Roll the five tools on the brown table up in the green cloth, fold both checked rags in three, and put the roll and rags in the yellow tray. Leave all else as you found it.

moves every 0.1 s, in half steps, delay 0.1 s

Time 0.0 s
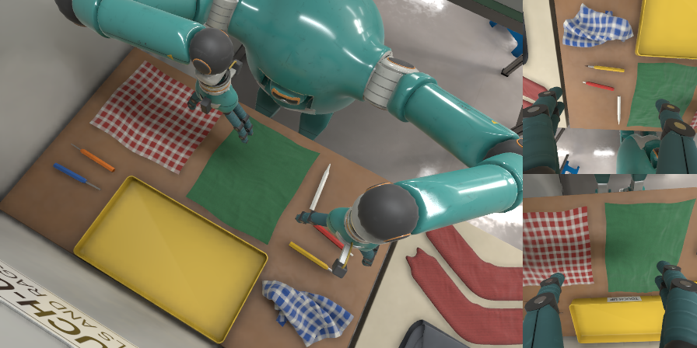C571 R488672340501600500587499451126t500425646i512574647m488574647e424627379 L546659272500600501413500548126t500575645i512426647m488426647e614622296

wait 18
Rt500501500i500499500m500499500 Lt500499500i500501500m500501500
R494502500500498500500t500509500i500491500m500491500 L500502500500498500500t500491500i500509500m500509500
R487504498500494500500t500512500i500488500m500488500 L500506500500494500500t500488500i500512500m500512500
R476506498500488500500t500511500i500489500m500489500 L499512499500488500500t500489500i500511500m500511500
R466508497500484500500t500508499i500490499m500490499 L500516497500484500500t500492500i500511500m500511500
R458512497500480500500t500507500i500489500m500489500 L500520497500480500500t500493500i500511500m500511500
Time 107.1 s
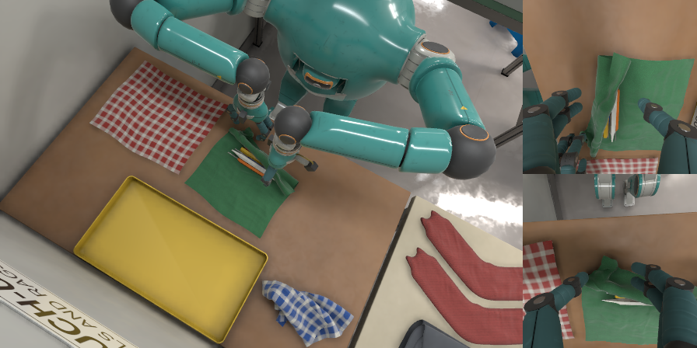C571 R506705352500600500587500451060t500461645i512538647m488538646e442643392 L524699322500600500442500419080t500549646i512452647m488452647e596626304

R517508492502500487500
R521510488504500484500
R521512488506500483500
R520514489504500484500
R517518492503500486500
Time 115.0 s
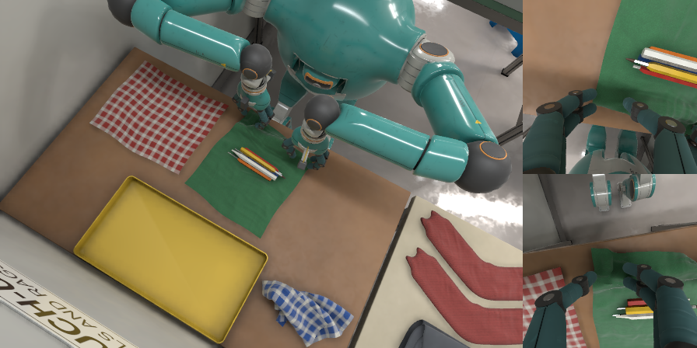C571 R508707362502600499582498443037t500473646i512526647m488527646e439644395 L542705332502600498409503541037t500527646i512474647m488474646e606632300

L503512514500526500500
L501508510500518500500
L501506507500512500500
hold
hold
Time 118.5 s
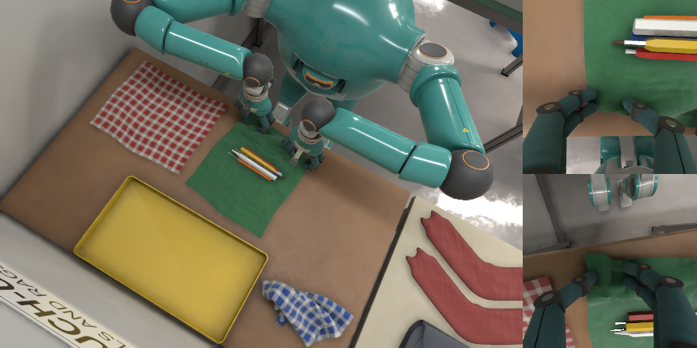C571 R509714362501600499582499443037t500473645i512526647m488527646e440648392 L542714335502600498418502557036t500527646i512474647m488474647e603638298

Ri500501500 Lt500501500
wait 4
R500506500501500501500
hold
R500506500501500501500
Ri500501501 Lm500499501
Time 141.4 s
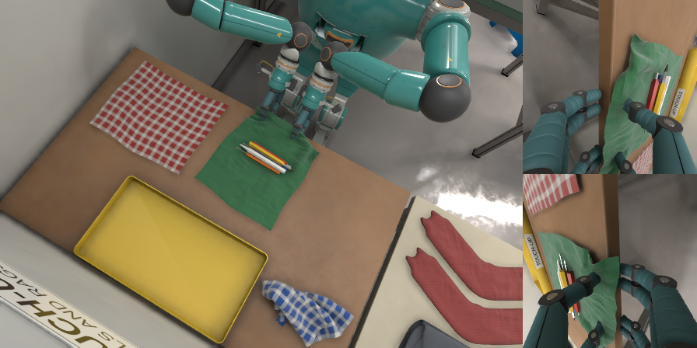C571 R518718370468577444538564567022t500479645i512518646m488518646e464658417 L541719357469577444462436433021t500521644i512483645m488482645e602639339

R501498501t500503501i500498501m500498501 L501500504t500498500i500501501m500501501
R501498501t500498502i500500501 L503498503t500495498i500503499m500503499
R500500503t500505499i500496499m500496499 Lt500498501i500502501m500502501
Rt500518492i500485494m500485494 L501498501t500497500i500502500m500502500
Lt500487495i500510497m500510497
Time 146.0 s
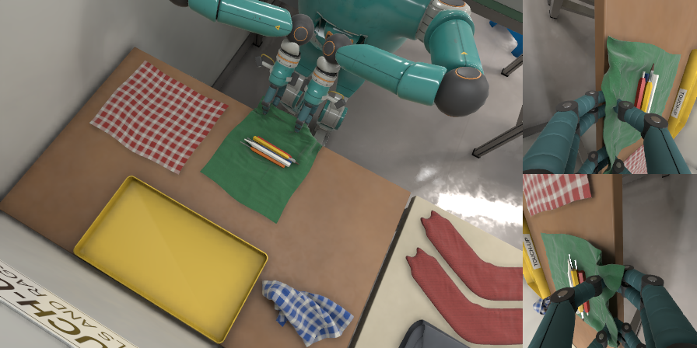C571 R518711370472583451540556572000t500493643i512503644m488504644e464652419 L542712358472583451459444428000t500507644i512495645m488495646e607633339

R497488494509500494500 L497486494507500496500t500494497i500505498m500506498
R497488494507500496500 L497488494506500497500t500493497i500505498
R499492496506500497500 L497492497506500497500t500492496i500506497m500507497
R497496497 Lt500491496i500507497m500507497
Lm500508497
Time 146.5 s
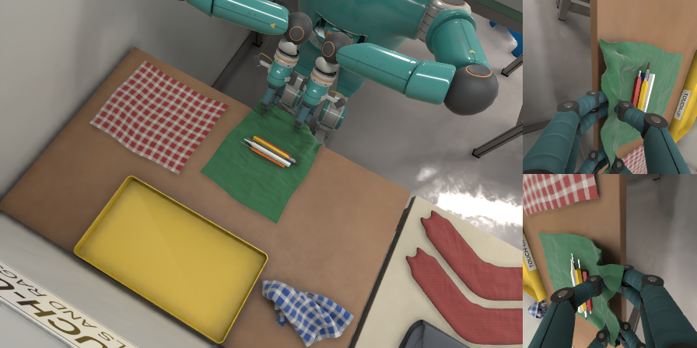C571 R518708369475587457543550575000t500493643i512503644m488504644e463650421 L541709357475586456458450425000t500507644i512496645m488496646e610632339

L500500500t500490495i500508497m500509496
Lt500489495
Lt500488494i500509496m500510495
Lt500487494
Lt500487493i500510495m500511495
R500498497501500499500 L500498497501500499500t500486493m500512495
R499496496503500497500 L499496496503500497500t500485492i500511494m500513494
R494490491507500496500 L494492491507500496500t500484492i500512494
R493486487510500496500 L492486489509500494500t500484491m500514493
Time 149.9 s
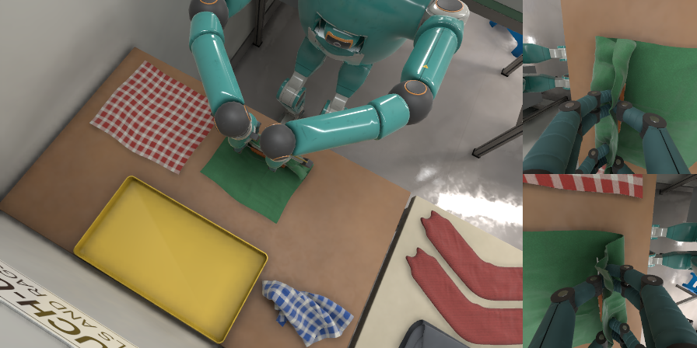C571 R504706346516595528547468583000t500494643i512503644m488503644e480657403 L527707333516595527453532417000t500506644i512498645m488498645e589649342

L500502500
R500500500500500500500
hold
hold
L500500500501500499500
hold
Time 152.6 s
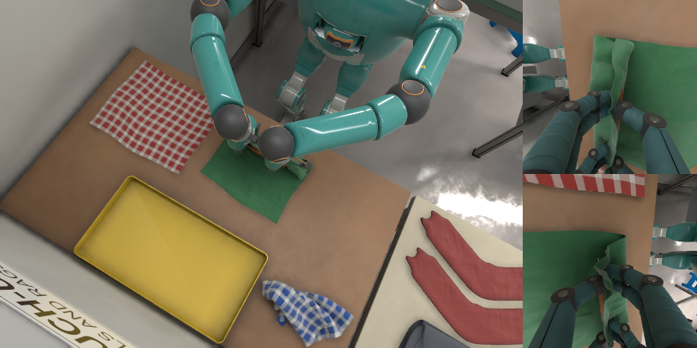C571 R504707345515595527547469583000t500494642i512503644m488504644e480657402 L527708333516595527453532417000t500506643i512498644m488497645e588650343

R496502493494500503500t500482503i500518502m500517503 L494502491494500503500t500520503i500479502m500480502
R494502494494500503500t500491501i500509501m500508501 L496502493494498503500t500510501i500490501m500490501
R494502494494500503500 L497502494494498503500t500503500i500497500m500497500
R497500494 L499500496497500503500t500499500i500501500
R500500497499500501500t500501500 L497500497
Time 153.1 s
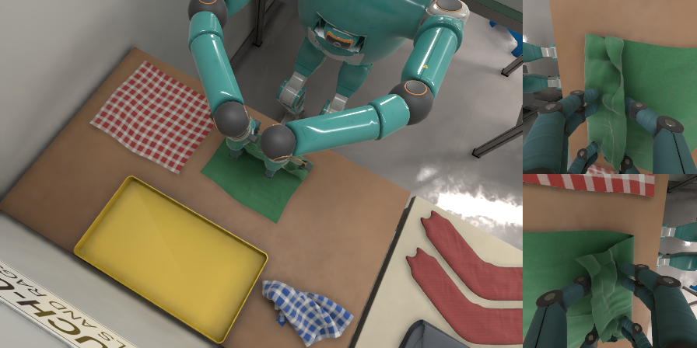C571 R503707343513597522547474584031t500475645i512523647m488523646e479657403 L526708331513597523453526416032t500525645i512476646m488476647e589649342

L499500499499500501500
hold
hold
hold
hold
R499500499499500501500t500498500i500502500m500502500 Lt500502500i500498500m500498500
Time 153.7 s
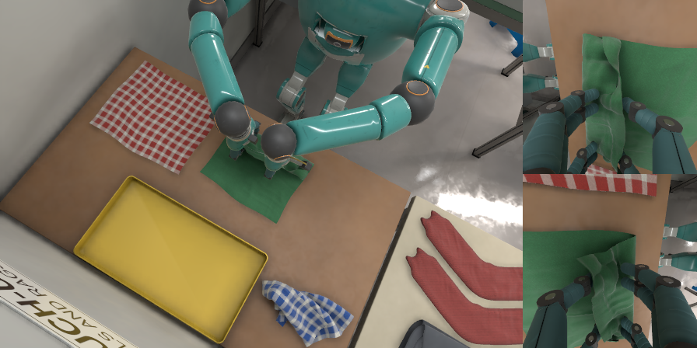C571 R503707343512597522548475584030t500476645i512523647m488523646e479656403 L526708330512597522453525415030t500524645i512477646m488477647e590649342

R497500497 L499502499499500501500
R497500494496500501500 L497502494496500501500
R496502493494500503500 L494502491494500503500
R493502490494500503500 L493500490494502503500
R494502489494500503500 L494500489494502503500
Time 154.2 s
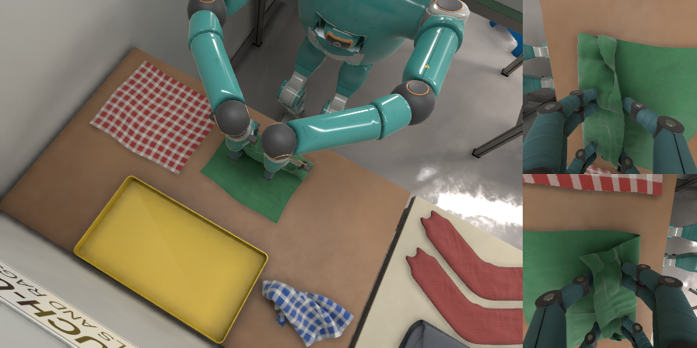C571 R502708341511598518548479585034t500474645i512525647m488525646e479656404 L525709329510598519452521415034t500526645i512475646m488475647e590649342

R494502489493500504500 L493502490493500504500
R494502489493500504500 L493504490493500504500
R493504490493500504500e499490501 L494504489493500504500
R493504490493500504500e497494503 L494504489493500504500
R496504490494500503500e500496500 L494504491494500503500
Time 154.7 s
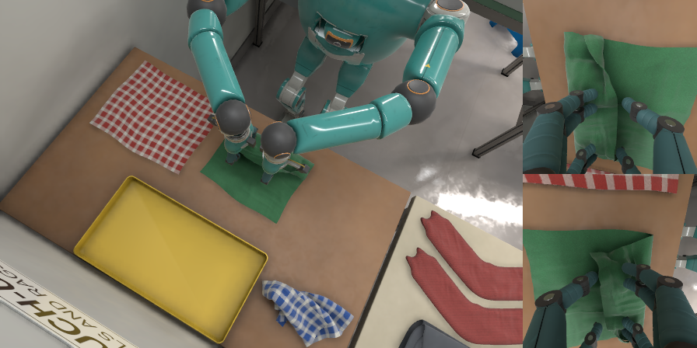C571 R500708338507599512548486586034t500474645i512525647m488525646e479655404 L523709326507599512451514414034t500526645i512475646m488475647e590648342

R496506493496500504500e499502501 L496504493496500501500
R496502493e500498503 L497502494497500503500
R497502497497500500500e499500499 L499502496
L499500499499500501500
hold
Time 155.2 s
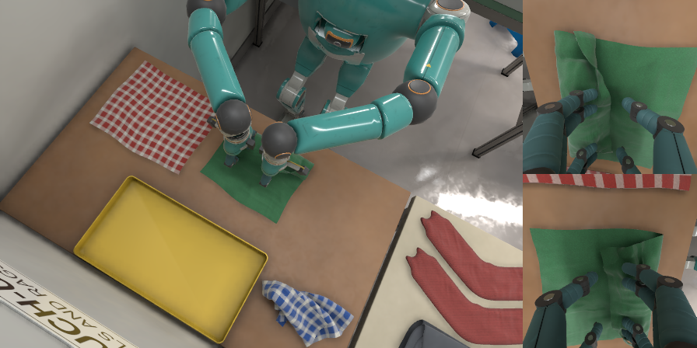C571 R499709336505599509549490587034t500474645i512525647m488525646e479655404 L522710324505599510451511414034t500526645i512475646m488475647e590648342

hold
hold
R500496500t500492500i500508500m500508500 L500494500t500508500i500492500m500492500
R501490499499500501500 L501488499499500501500
R501480499497500503500 L501480499497500503500
R503472497496500504500 L501474499494500503500
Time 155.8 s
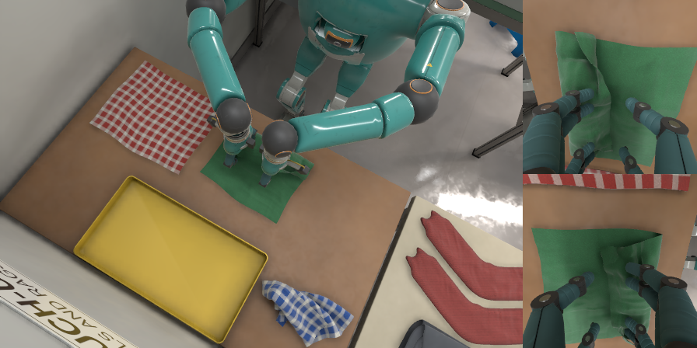C571 R499708336505600508549491587046t500468645i512531647m488531646e478655404 L522709324505600508451510414046t500532646i512469646m488469647e591647342

R506468500494502503500 L504468501494500503500m500499500
R511470506494502503500 L510468507494500503500
R515476516496500504500 L518474513494498503500
R521482521496498504500 L522480520
R525484526496500501500 L528486526497500503500
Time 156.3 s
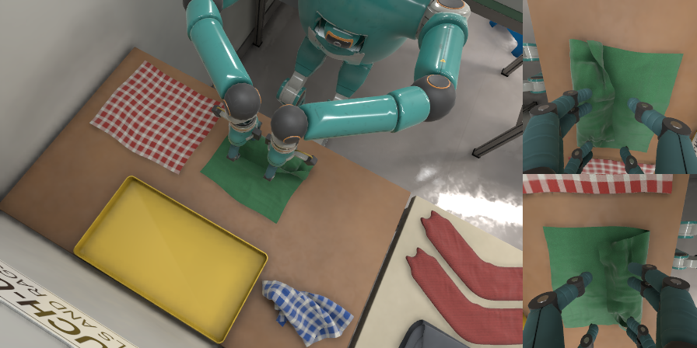C571 R502700338501600503549496587049t500466645i512533647m488533646e477651406 L525701326502600503451504413050t500534645i512467646m488467647e596642340

R525486529496500501500 L527488527
R524488527 L527488524497500503500
R520490523499500501500 L521490521e525482497
R514494514e496488507 L515494516497500500500e517486500
R508496509 L510498510e508492500
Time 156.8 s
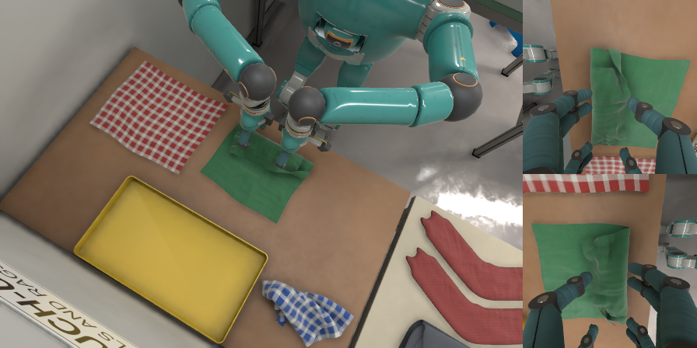C571 R508697345500600500549500587049t500466645i512533647m488533646e473648410 L532698332500600500451500413050t500534645i512467646m488467647e606637338

R504498504500500500500 Le506496500
hold
L500500500
hold
B502500500
B510500500
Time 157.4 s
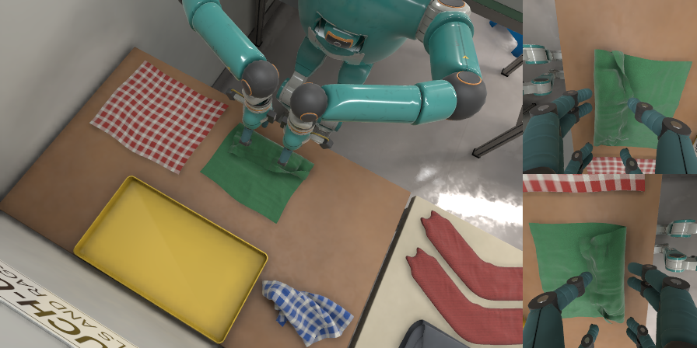C571 R509697346500600500549500587049t500466645i512533647m488533646e473647411 L532698333500600500451500413050t500534645i512467646m488467647e607636338

B525500500
B539500500
B546500500
B542500500
B530500500
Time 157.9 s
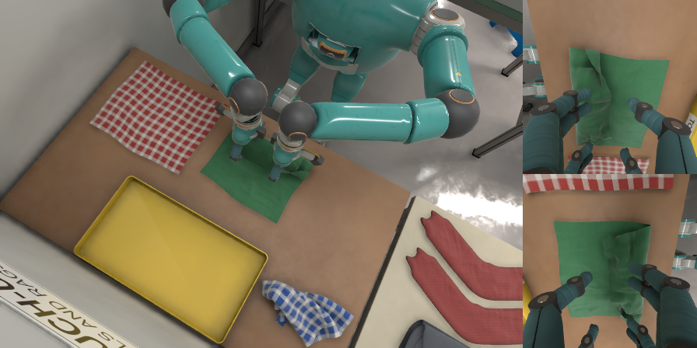C571 R502697333500600500549500587049t500466645i512533647m488533646e466647398 L525698320500600500451500413050t500534645i512467646m488467647e600636326

hold
hold
hold
hold
hold
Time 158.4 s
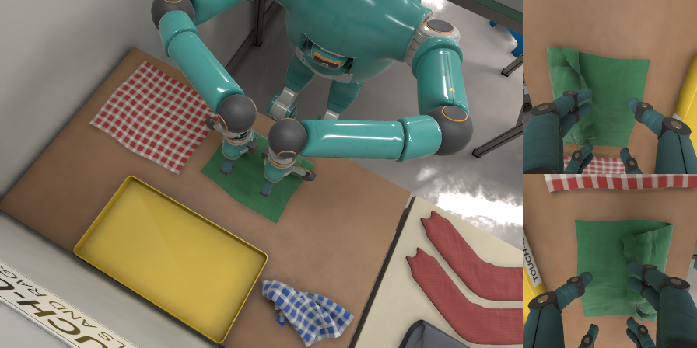C571 R498697327500600500549500587049t500466645i512533647m488533646e462647391 L522697314500600500451500413050t500534645i512467646m488467647e596636319

hold
hold
hold
hold
R504504507t500495500i500504500m500504500 L503504506t500504500i500496500m500496500
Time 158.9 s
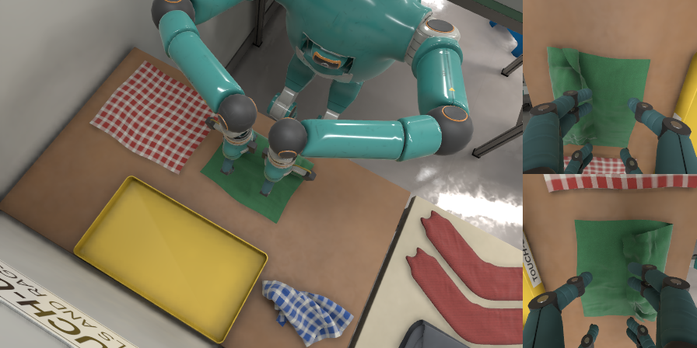C571 R498697326500600500549500587049t500466645i512533647m488533646e462647391 L522697314500600500451500413050t500534645i512467646m488467647e596636319

R510506516499500499500t500491500i500508500m500508500 L508506517t500508500i500492500m500492500
R519510529 L517512531500500503500
R529516541496500499500 L524516544500500506500
R536522551496500499500 L529522556500500506500
R539524557494500497500 L530524563500500506500
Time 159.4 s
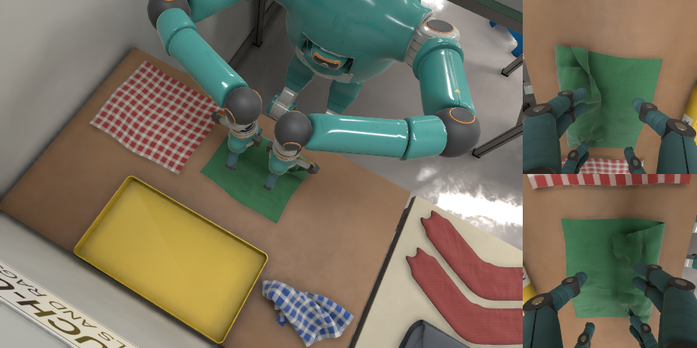C571 R502699332501600498549501587065t500458645i512540647m488540646e459648394 L525700320498600499451499413064t500541645i512460646m488460647e600635318

R538522556e481502521 L529524558501500504500
R532520547497500497500e489500514 L526520550501500504500
R524514533e490498513 L518516536
R514508520e494504506 L511510523
R506502509e497500503
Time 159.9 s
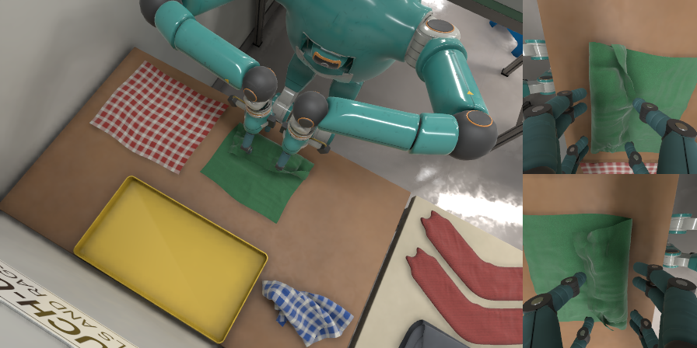C571 R511705345502600495549503587066t500458645i512541647m488540646e454649399 L532706334494600499451496413065t500542645i512460646m488459647e607635317

Re499500501
L500500500
R500502500500500500500
hold
hold
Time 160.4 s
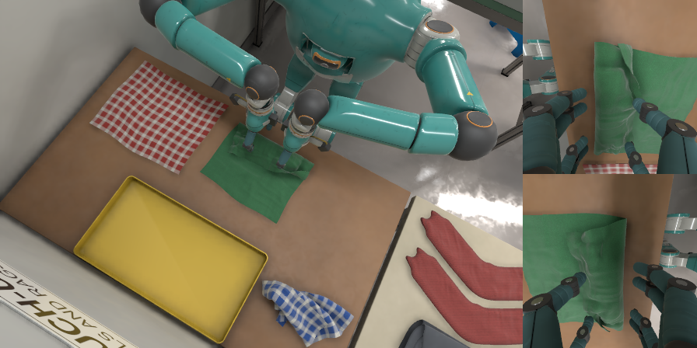C571 R512705346503600495549503587066t500458645i512541647m488540646e454649399 L532706336494600500451497413065t500542645i512460646m488459647e607635317

R499502499 L500504500
R499506499 L500508500
R499512499 L500512500
R500516500 L500516500500502503500
R500520500 L499520499
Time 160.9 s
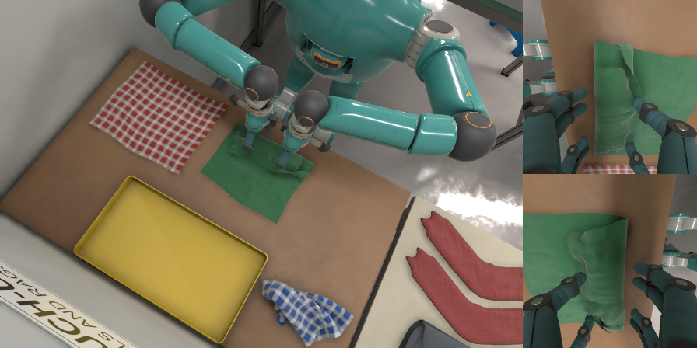C571 R512707346503600495549503587066t500458645i512541647m488540646e454650399 L532707336494600500451497413065t500542645i512460646m488459647e607636317

R501522499 L499524499
R500522497499500499500 L500524500
R499520499 L500518500
R500514500 L500512500
R500508500 L500508500e496498501
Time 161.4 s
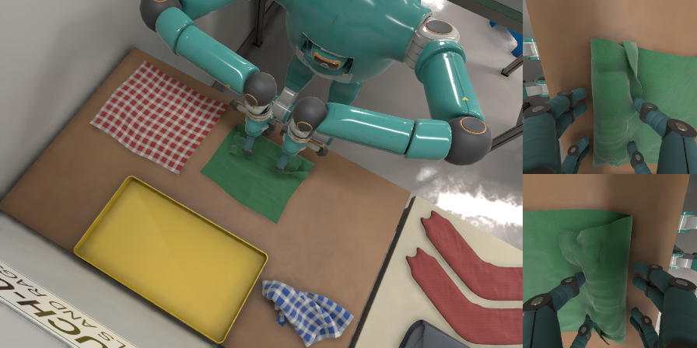C571 R512712346503600494549504587066t500458645i512541647m488540646e453653399 L532713336493600500451496413065t500542645i512460646m488459647e607639316

hold
hold
hold
R500500500t500502500i500499500m500499500 L500502497t500498500i500502500m500502500
R500500500500500503500t500506500i500496500m500496500 L500504497499500499500t500494500i500504500m500504500
Rt500505500i500495500m500495500 Lt500490499i500508500m500507499
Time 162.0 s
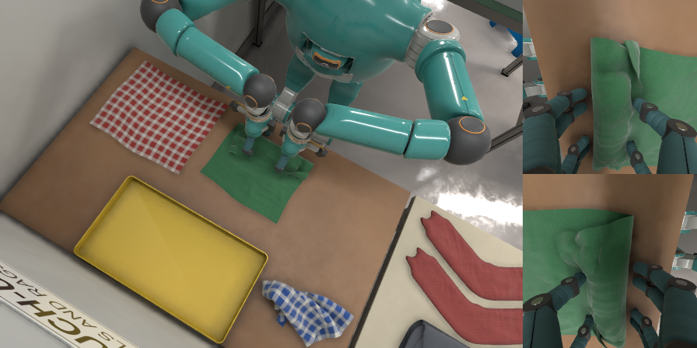C571 R512713346503600494549504587066t500458645i512541647m488540646e453654399 L532714335493600500451496413065t500541645i512459646m488459647e606639316

Rt500503500i500498500m500498500 Lt500488498i500510499m500509499
Rt500506500i500495500m500494500 Lt500489498i500511499m500509499
Rt500502500i500499500m500499500 L499502499t500501501i500503501m500502501
R499500499t500505500i500495500m500496500 Lm500499501
Rt500501500i500499500m500499500 Li500498502
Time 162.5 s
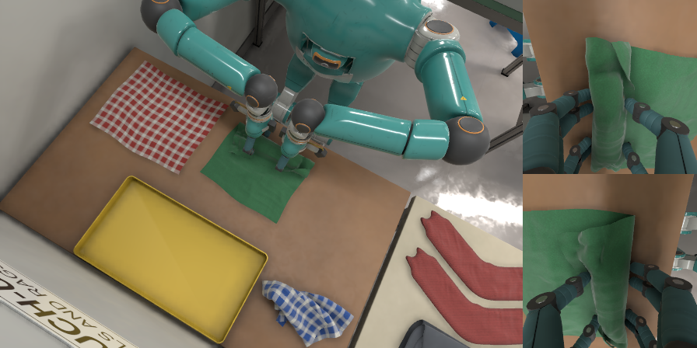C571 R512713346502600494549504587053t500465645i512535647m488535646e454653398 L532714335494600499451496413042t500529644i512469645m488469646e606639316

Rt500506499i500495499m500495499 Li500497501
Rt500510498i500492499m500492499 Lt500499500i500500501m500501500
Rt500511498i500491499m500491499 Lt500495499i500503500m500504499
Rt500510498i500492499m500492499 L499502499t500490498i500506499m500507499
Rt500505500 Lt500489497i500508498m500509498
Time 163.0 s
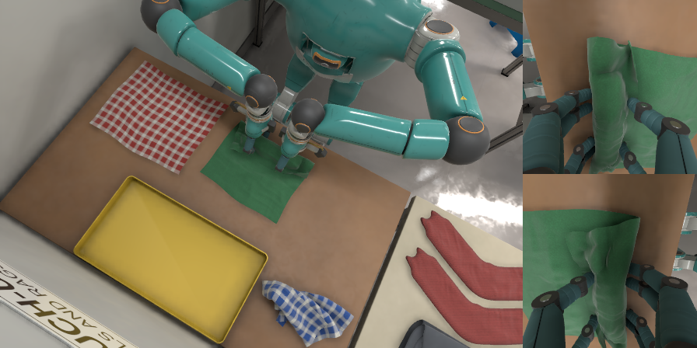C571 R511713346502600494549504587037t500474644i512528646m488528646e454653399 L532714335494600499450496413046t500532645i512469647m488468647e606639316

Rt500502500i500497500m500496500 Lt500493499i500507499m500506499
Rt500501501i500498500m500497500 Li500504500m500504500
Rt500500501i500499500m500498500 Lt500497500i500503500
Rt500498501i500501500m500500501 Lt500497500i500502500
Rt500500501i500500501 L500502500t500494499i500504499m500505499
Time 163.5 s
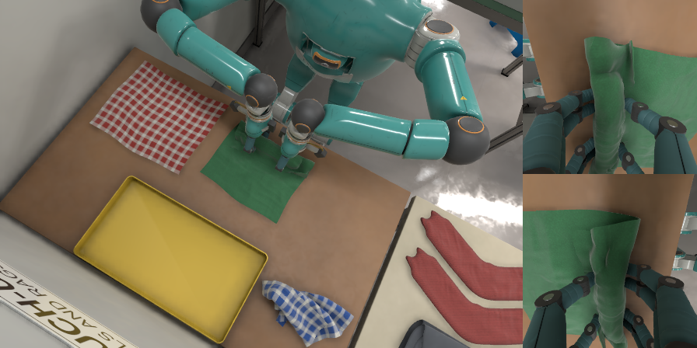C571 R511713346502600494549504587034t500475645i512525646m488526646e454653399 L532714335494600499450496413036t500527645i512474646m488473646e606639316

Rt500505499i500497500m500497500 Lt500493499i500505499m500506499
Rt500507499i500495500m500495499 Lt500492498i500506499m500507499
Rt500508498i500494499m500494499 Lt500491498i500507499m500508499
Rm500495499 Lt500492498i500506499m500507499
Rt500506499i500495499m500495499 Lt500493498i500506499m500507498
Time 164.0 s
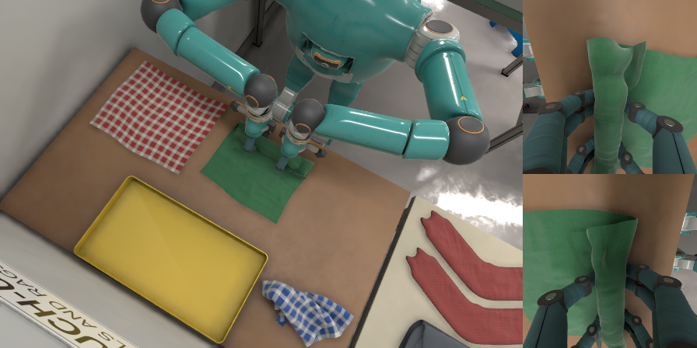C571 R511713346502600494549504587028t500478644i512523646m488523646e454653399 L532714335494600499450496413026t500521644i512479645m488477646e606639316

Rt500506499i500494499m500495499 Lt500493499i500506499m500507499
Rt500506499i500494499m500495499
Rm500495499 Lt500496500i500503500
Rt500502500i500498500m500498500 Lt500499501i500501501m500503500
Ri500498500 Lt500499500
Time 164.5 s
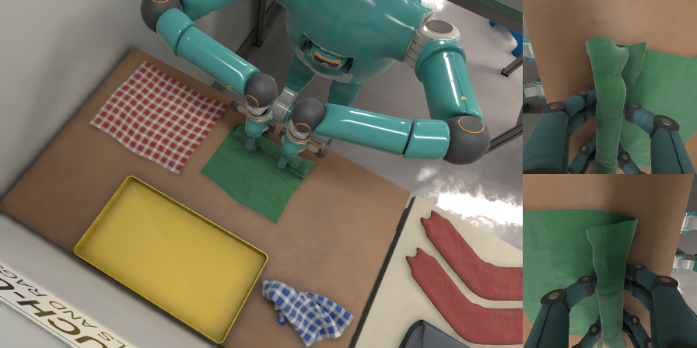C571 R511713346502600494549504587019t500482644i512519646m488519645e454653399 L532714335494600499450496413019t500518644i512483645m488480646e606639316

Rm500498500 Lt500498500m500504500
Lt500497499i500502499
Lm500504499
Rt500503499i500497499 Li500503499
hold
